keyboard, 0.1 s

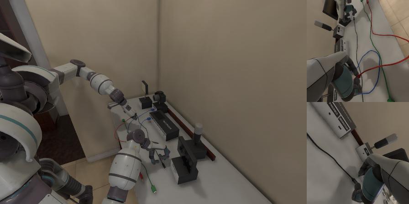R 48 771 553, 24 90 -36, 92 -8 39, 16, tips 24 33 134, 26 84 135, 8 54 93. L -185 713 948, 5 85 52, -81 -27 52, 0, tips 23 -44 133, 27 -71 136, 9 -56 78. Base. Camera 805, 0 51 86, 100 1 0

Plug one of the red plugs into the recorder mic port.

L> d21 f1 s13 k1 e5 l1
